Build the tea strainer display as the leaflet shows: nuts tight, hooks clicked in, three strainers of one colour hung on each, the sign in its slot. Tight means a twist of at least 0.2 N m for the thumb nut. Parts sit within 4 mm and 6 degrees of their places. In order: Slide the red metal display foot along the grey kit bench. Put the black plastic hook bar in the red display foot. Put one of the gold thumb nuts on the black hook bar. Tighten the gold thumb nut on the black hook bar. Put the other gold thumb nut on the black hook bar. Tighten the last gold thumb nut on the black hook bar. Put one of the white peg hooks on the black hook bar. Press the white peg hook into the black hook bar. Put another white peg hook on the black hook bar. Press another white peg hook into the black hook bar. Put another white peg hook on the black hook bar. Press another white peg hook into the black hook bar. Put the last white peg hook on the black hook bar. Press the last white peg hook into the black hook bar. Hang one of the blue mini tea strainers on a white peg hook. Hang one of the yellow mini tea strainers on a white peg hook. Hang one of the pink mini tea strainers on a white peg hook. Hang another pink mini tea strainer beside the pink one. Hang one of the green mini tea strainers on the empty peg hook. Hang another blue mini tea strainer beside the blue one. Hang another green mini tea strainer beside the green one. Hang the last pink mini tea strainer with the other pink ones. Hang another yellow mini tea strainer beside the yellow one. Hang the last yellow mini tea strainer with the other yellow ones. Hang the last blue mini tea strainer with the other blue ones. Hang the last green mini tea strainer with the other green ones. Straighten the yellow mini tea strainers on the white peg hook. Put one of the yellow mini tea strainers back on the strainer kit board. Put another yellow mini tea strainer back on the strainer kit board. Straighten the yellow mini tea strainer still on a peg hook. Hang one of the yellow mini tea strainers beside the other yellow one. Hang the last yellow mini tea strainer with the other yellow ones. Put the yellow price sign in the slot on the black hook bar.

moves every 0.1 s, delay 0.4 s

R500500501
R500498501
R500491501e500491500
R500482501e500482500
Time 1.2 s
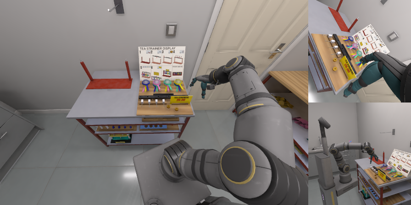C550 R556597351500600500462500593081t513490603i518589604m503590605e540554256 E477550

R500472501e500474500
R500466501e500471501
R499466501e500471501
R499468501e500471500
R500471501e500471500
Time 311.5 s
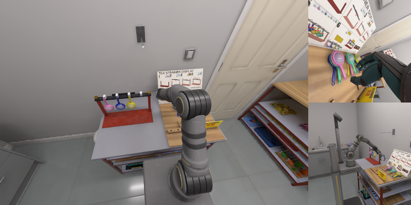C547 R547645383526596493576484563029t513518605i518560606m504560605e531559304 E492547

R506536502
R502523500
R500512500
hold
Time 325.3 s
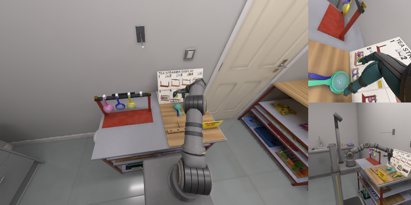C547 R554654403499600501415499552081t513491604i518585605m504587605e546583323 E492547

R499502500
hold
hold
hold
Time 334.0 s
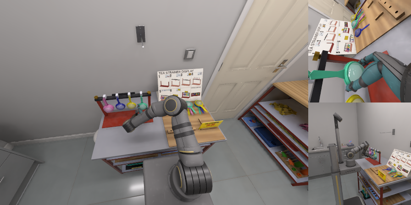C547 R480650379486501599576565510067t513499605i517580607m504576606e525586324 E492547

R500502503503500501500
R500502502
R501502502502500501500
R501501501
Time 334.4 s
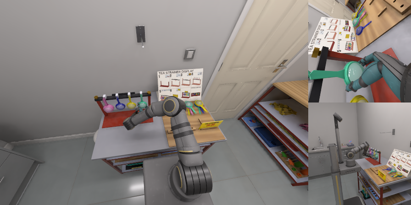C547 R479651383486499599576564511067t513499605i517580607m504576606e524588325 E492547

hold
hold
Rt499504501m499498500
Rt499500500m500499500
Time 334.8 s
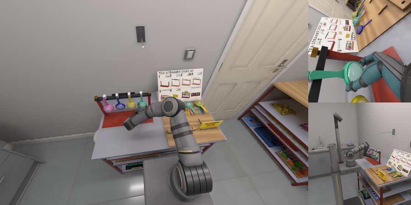C547 R479652384486497599575565513067t513498605i517580607m504576606e524589325 E492547

Rt500499500i500501500m500501500
Rt500499500i500502499m500502500
Rt500499500m500503500
Rt500498500m500503500
hold
Ri500504499
Ri500504499
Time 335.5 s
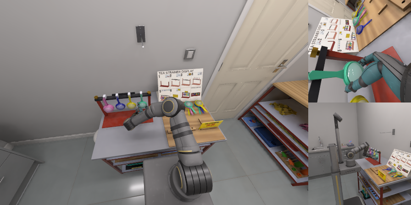C547 R479652384486497599575565513070t513496605i517580607m504577606e523589325 E492547

Ri500503499
R502499495i500504499m500503500
R503500485t499499500i500506499m500507500
R505500471t499498500i501508498m499508500
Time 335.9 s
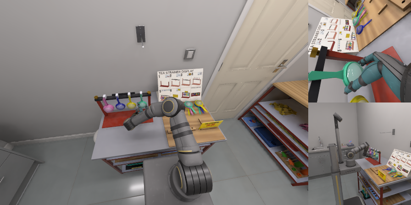C547 R479652384486497599575565513073t513494605i517578607m504580606e523589325 E492547

R507501457t499498499e502496499
R515500453495499496500t500498499
R528497458487496489500
R542495474478493482500
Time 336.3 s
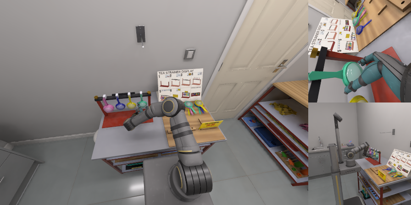C547 R479652383486497599575565513075t513494605i517581607m504582606e524589325 E492547

R552494492470491475500
R557494510467489472500
R558494522465488470500e548464473
R558493529467486472500
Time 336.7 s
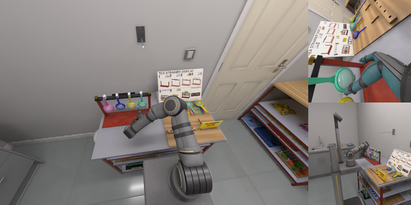C547 R483653369484501599577563511081t513492604i518587605m503588606e526585324 E492547

R556492533468486474500
R554491535470485476500
R552491536471484478500
R550491537472483480500e522497490
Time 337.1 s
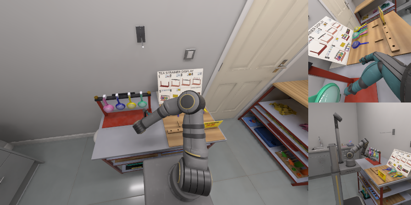C547 R499652369480538590591541503081t513491604i518587605m503588606e540573318 E492547

R549493536473483482500e521503495
R549494536474483484500e520508500
R549495535474482485500
R550497535474481486500
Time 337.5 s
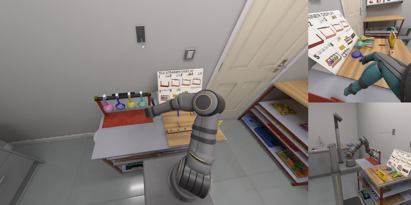C547 R516651379482571569598516508081t513491604i518587605m503588606e550566311 E492547

R550498535474480487500
R550503534475479488500
R550510533476477488500
R543522528480480490500
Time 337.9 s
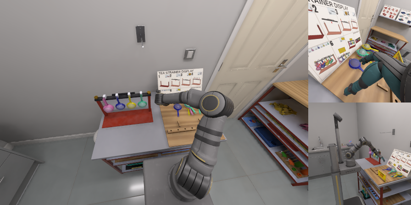C547 R532649389487590542597503523081t513491604i518587605m503588606e556568310 E492547

R530536519486485492500
R516543511
R506542504497496498500
R502531501
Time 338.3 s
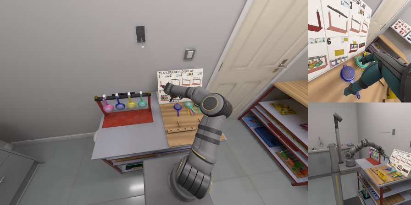C547 R547650399494599513590500544081t513491604i518587605m503588606e560575314 E492547

R500518500
R500508500
hold
hold
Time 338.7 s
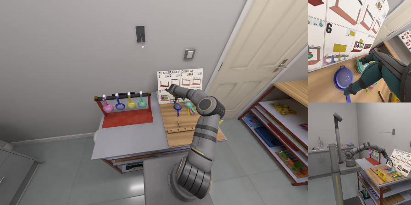C547 R555662404500600500583500555081t513491604i518587605m503588606e561584320 E492547

hold
hold
hold
R500507500
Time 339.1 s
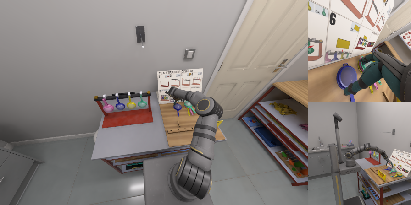C547 R555666404500600500583500556081t513491604i518587605m503588606e561586321 E492547

R501516500500499499500
R501523500
R501525500
R500523500500499500500
R500520499e502512504
R500514500e502510503
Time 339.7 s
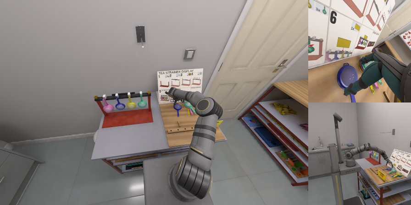C547 R555668404500600500583500556081t513491604i518587605m503588606e561587321 E492547

hold
hold
Rt500506501i500498500m500498499
Rt500509501i500496500m500496500
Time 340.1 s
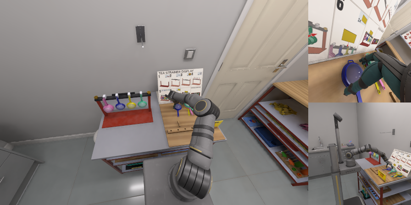C547 R555676404500600500582500557081t513491604i518587605m503588606e560591323 E492547

Ri500496500m500495500
Rt500506500i500495500m500494500
Rt500505500i500495500
Rt500505500i500495500m500495500
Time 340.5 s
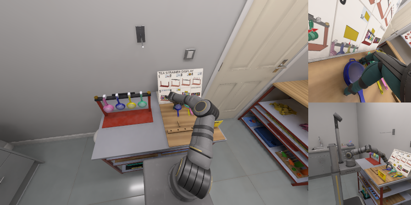C547 R555678404500600500582500557081t513492604i518586605m503588605e561593323 E492547

Rt500501500i499500500m500494500
Ri500501500
Rm500494500
Rt500506501i500496501m500499501
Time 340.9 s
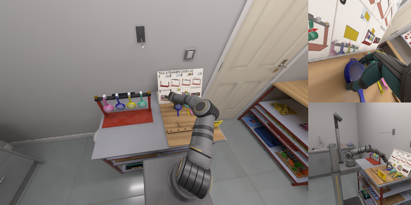C547 R555678404500600500582500557068t513501604i518580605m503583605e561593323 E492547

Rt500511501i500493501m500498501
Rt500514501i500492501
Rt500512500m500497500
hold
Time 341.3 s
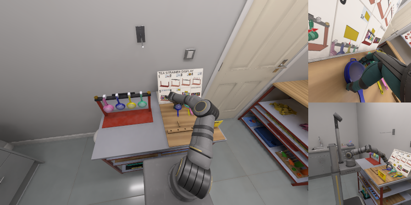C547 R555678404500600500582500557068t513500604i518581605m503580605e561593323 E492547

hold
R500490500
R500480500
R498467499500499499500
R494460496499496496500
R481460488497488488500
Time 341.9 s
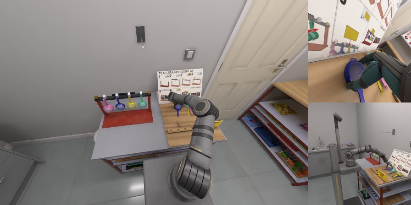C547 R555678404500600500582500557065t513502605i518579606m503581605e561593323 E492547

R467464479495480480500
R456472471494472472500
R450479466493468468500e471473493
R449485463493466467500e470477494
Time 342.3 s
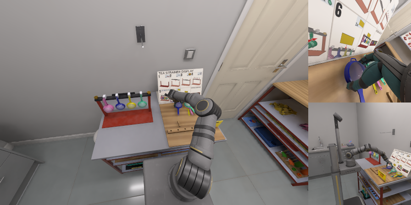C547 R555670404501600500582499558065t513502605i518579606m503581605e561588321 E492547

R447488461494465467500e470481494
R446490459494465468500
R444492458494464469500
R443493457495463469500
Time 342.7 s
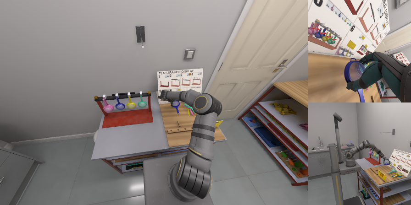C547 R544660396527596498562484577065t513502605i518579606m503581605e554578319 E492547

R443493458495462470500
R443494458496462470500e469492495
R443494460497462471500e470494495
R443495462498461471500e471496495
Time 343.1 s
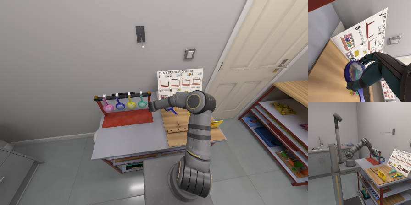C547 R528656384558581509521475594065t513502605i518579606m503581605e545572317 E492547

R443495465498461471500e471497494
R443495468499461471500e472497493
R442496471500461471500e473498492
R441496474501461471500e475499492
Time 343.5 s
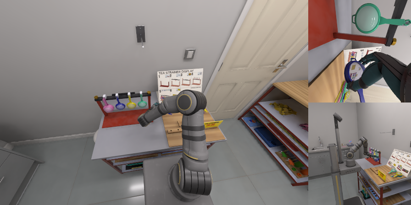C547 R511653372572560534473480594065t513503605i518579606m503581605e534569315 E492547

R440497476501462471500
R440497479502462471500
R439497482503462471500
R439497486504461471500
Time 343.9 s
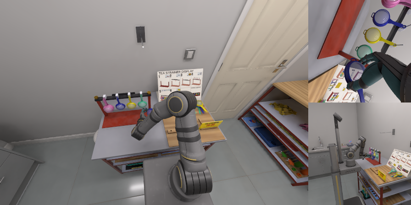C547 R492651362567538564432497574065t513502605i518579606m503581605e525568313 E492547

R438497489505461471500e488498492
R440498494505462471500e491498494
R442498500506464471500e493500496
R450500511506469475500
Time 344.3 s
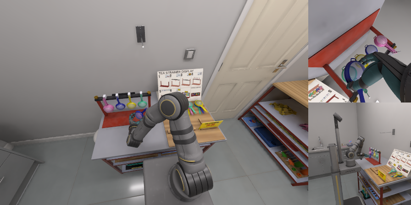C547 R472649356544518588411521540065t513502605i518579606m503581605e518567310 E492547

R459501521505475480500e493504499
R473502527503484488500e492504500
R485502527
R494501519500497498500
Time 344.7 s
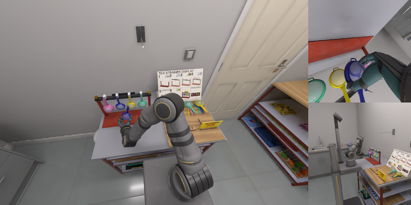C547 R452648353509504600413549505065t513503605i518579606m503581605e514567307 E492547

hold
hold
hold
hold
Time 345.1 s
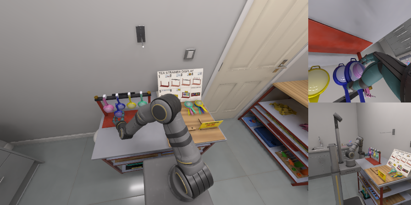C547 R440649360487500599424564490065t513503605i518579606m503581605e512568307 E492547

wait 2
R501500506501500498500
R500501513502499497500e495502499
R499502519502499497500e492503498
R498503522
R497502523e492506501
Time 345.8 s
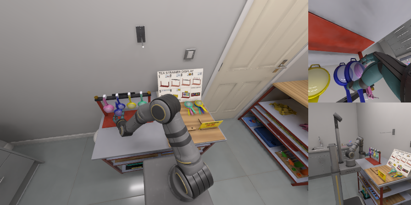C547 R439649362486500599424564490065t513503605i518579606m503581605e512569308 E492547

R498503523e492507501
R498503519501500500500
R498503515
R499502510502500500500
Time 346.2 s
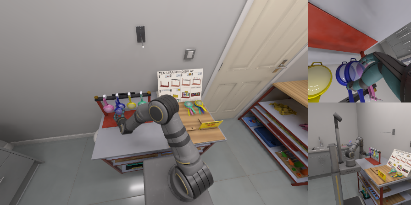C547 R439650367485499599426566490065t513503605i518579606m503581605e510570307 E492547

R500502506503500500500
R501502504
R501502502503500501500
R501501502
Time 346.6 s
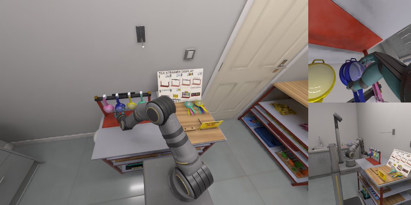C547 R438651373485498599426567491065t513503605i518579606m503581605e508572308 E492547

hold
hold
hold
Rt500508500i499494500m501497500
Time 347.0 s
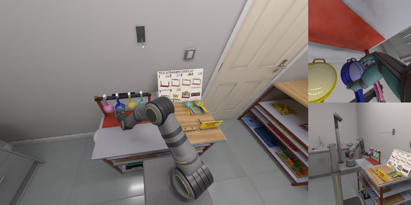C547 R437651375486495599426567492065t513503605i518579606m503581605e507573309 E492547

Rt500503500i500498500m500499500
Rt500499500i500501500m500501500
Rt500499500i500502500m500502500
Rt500498500i500502500m500502500
Rt500498500i500502500m500503500
Rt500496500i500504500m500504500
Rt500495500i500502500m500502500
Rm500499500
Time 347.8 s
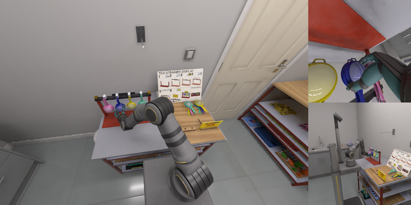C547 R437652375486494599426566493069t513500604i518581605m503582605e507574309 E492547

Rm500499500
R501500499
R502500490
R504501479
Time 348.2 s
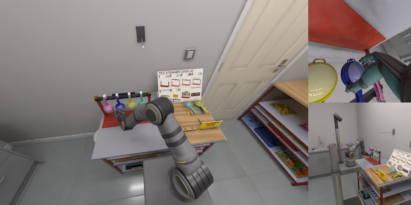C547 R437652375486494599426566493077t513496604i518585605m503585605e507574309 E492547

R508501464500501501500
R515500456499504503500
R532496458497514511500
R549490468495524519500t500504500i500497500m500497500e510483489
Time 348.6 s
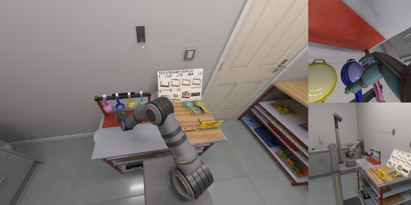C547 R437652374486494599426566493077t513495604i518584605m503584605e506574309 E492547

R565486482494533525500t500509500i500491500m500491500e515484493
R573483493495537528500t500512500i500488500m500488500
R576483501497539530500t500512500i500488500m500488500
R578482507498540530500t500512500i500488500m500488500
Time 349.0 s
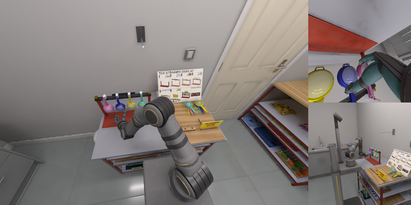C547 R443652361493495600422562497077t513495604i518584605m503584605e506570305 E492547

R579483511500540530500t500513500i500488500m500488500
R579483514500541530500t500501500i500499500m500497500
R578485516502541530500t500505500i500497500m500499500
R577487518502541530500t500500499i500497500m500498500e524490496
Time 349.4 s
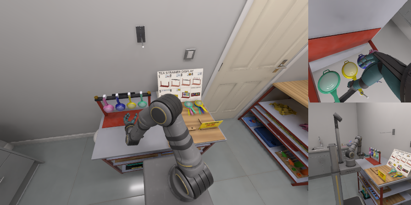C547 R466647358530504595411537527052t513507604i518571605m503572605e511564303 E492547

R575489520503541529500t500504500i500495500m500495500e524491498
R574491521503541529500t500504500i500496500m500495500e524492498
R572492523504541529500t500503500m500499500e523494498
R571493524505541529500t500507499i500495499m500499499
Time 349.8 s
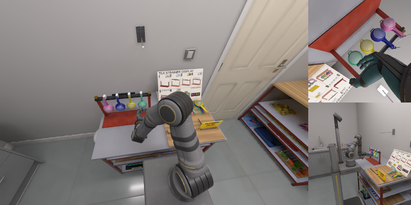C547 R491643362564520575423510563039t513514605i518565605m503566605e518560301 E492547

R570494525505541529500t500499500i500499500m500499500
R570495526505540528500t500503500i500497500m500498500
R570497527506540528500t500499500i500502500
R570498528507539529500
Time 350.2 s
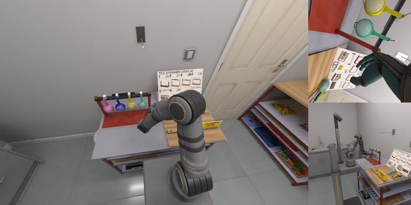C547 R515641367580541543458488590030t513518604i518560605m503561605e525557300 E492547

R570499528508539529500t500499500i500502500
R570499527509538530500
R570501526510537530500
R570503524512537530500
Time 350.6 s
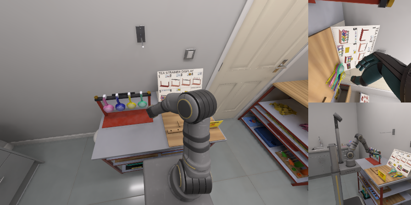C547 R536640374576565511506477597026t513520604i518558605m503559605e532556300 E492547

R569506523513536530500
R567510522514535531500
R565517521516534530500
R561524519516531528500
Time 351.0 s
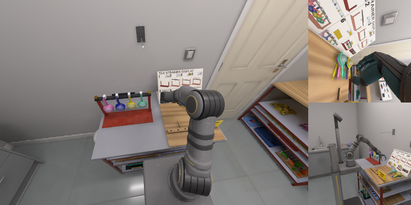C547 R557641382551586491552478582028t513519604i518560605m503559605e539558303 E492547

R546535514513523521500
R530542509508515513500
R514543504
R505536502
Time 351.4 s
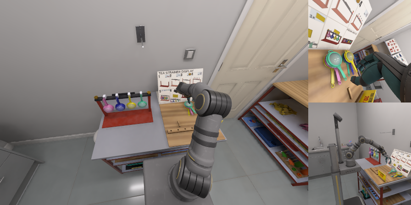C547 R577645389516598492584491553028t513519604i518560605m503559605e549563307 E492547

R501523500501500500500
hold
hold
R500501500
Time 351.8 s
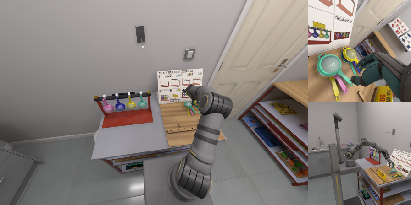C547 R586658392500600499593500537028t513519604i518560605m503559605e557571312 E492547

hold
R500500500
hold
hold
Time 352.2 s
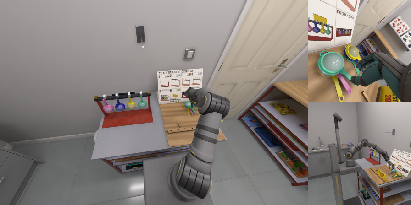C547 R586662392500600500593500537028t513519604i518560605m503559605e557573314 E492547

hold
R500507500t500502500i500497500m500498500
R499515500t500503500i500498500m500499500
R499523500t500507499i500496499m500498499
R499526500501501500500t500499500i500499500m500500501
R499525500t500503500i500497500m500498500
R499521500t500498501i500500501m500499501
R500513500500500500500t500502500i500499500m500499500
